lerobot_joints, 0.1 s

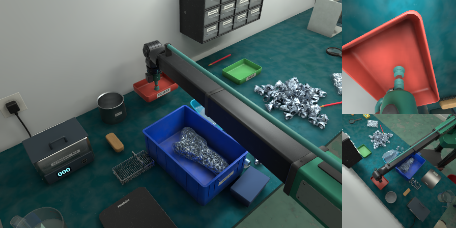R joints -38 86 286 286 0 -86 -87, 881 640 63, 0 0 -100, -82 -57 0, 0. Torso joints 579. Camera -62 425 798, 73 12 -68, 13 -99 -4
{"j1.pos": -37.6, "j2.pos": 86.1, "j3.pos": 286.0, "j4.pos": 286.0, "j5.pos": -0.1, "j6.pos": -86.2, "j7.pos": -87.1, "grip.pos": 0, "t1.pos": 578.7}

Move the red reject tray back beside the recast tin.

{"j1.pos": -37.6, "j2.pos": 84.5, "j3.pos": 291.0, "j4.pos": 291.0, "j5.pos": -0.2, "j6.pos": -84.5, "j7.pos": -87.1, "grip.pos": 0, "t1.pos": 578.8}
